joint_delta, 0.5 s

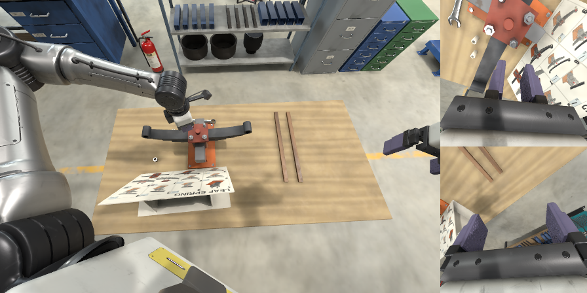R joints 116 54 -113 98 -76 86 -139, 530 -330 1237, 0 0 -100, 0 -100 0, 94. L joints 105 59 -119 126 86 -72 -154, 411 271 1095, 0 0 -100, -64 -77 0, 27. Torso joints 471. Base. Camera 211 26 1595, 33 17 -93, 46 -89 0

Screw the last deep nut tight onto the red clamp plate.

L488526510507500503606500 B500500500
